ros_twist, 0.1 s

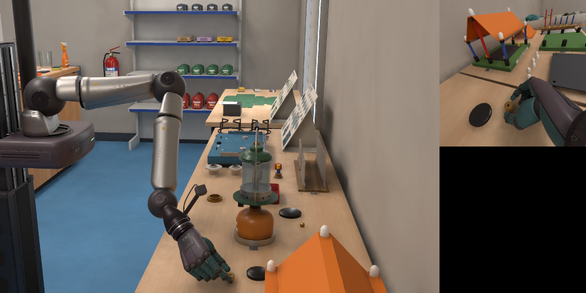R 599 -271 26, 70 9 -71, 13 -99 0, 18, tips 15 24 124, 15 70 125, 7 44 74, -10 40 66, -21 40 59. Base. Camera 679 -1325 632, -9 96 -27, 100 9 0

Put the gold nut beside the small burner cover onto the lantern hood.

twist: {linear: {x: 0.004, y: 0.001, z: -0.005}, angular: {x: 0.00, y: 0.00, z: 0.00}}
gripper: {position: 0.018}
thumb: {thumb_x: 0.000, thumb_y: 0.000, thumb_z: 0.000}
index: {index_x: 0.000, index_y: 0.000, index_z: 0.000}
middle: {middle_x: 0.000, middle_y: 0.000, middle_z: 0.000}
ring: {ring_x: 0.000, ring_y: 0.000, ring_z: 0.000}
little: {little_x: 0.000, little_y: 0.000, little_z: 0.000}
cmd_vel: {linear: {x: 0.000, y: 0.000}, angular: {z: 0.00}}
